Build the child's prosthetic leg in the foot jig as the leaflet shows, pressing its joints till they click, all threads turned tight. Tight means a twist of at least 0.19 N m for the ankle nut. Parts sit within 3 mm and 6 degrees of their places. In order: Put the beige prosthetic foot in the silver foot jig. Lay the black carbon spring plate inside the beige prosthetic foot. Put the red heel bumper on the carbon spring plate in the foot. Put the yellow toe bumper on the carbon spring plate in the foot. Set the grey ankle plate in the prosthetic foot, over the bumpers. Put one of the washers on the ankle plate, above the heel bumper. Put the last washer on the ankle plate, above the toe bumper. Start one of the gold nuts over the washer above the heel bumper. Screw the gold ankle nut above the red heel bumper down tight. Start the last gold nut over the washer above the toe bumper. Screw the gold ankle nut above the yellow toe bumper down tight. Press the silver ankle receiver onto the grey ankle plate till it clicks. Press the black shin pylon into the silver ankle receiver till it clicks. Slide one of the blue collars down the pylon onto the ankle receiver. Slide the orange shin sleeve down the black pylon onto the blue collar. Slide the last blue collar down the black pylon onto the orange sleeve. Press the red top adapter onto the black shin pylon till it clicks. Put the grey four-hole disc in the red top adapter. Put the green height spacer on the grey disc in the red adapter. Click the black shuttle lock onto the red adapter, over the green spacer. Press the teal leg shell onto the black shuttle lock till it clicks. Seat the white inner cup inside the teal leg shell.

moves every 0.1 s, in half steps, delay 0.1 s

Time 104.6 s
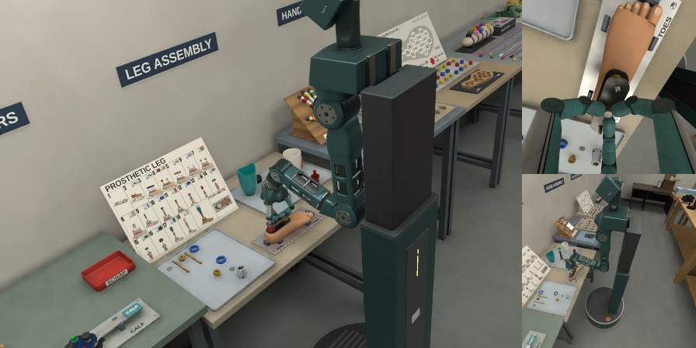C530 R483764611500600499557499418011t500485634i511507634m488507634e543725558

R500502500t500499500i501500500m499500500
Rt500498500i501501500m499501500
Rt500498500i502501500m498501500
Rt500497500i503501500m497501500
Rt500497500i503502500m497502500
Ri503502501m498501501
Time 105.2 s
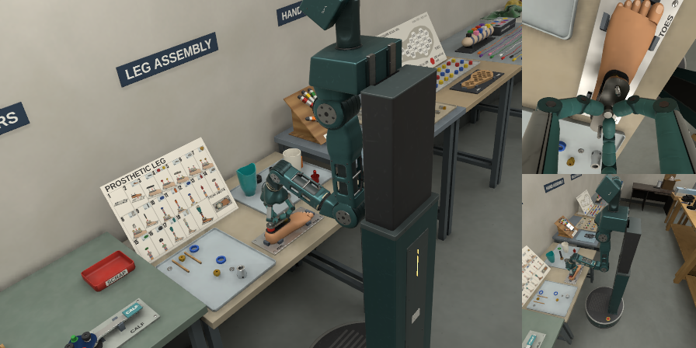C530 R483764611501600499557499418018t500482635i514508634m485509634e543725558

Rt500498501i503502501m498501501
Ri503502502m498501502
Rt500498501
R500496500t500499501
R500492500
hold
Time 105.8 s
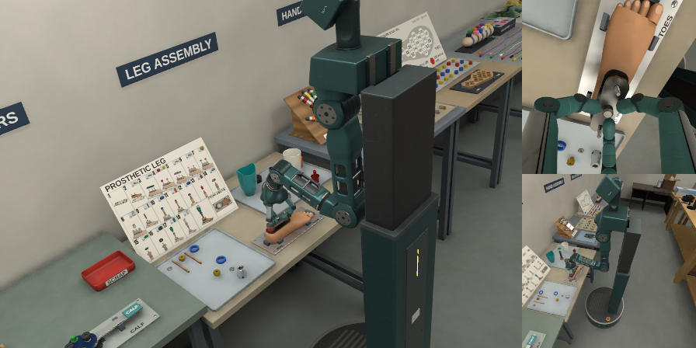C530 R483764611501600499557499418025t500479636i518510636m482510636e543725558

hold
hold
R500484500
R498468501t500498500i502501500m497501500
R494462495500498500500
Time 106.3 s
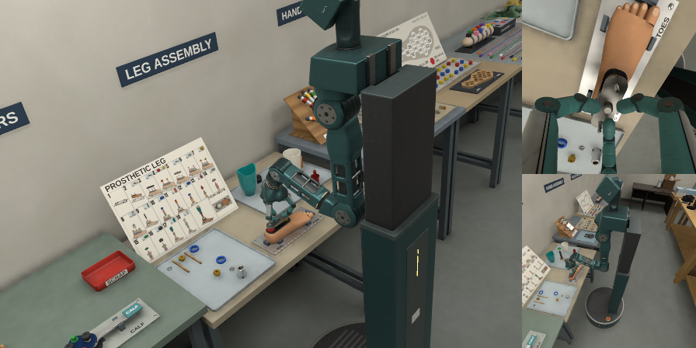C530 R483760611501600499557499418026t500479636i518511636m482511636e542725559

R486466488500496500500
R471480472500490500500
R453496455500484500500
R439506443500480500500
R432512436500478500500
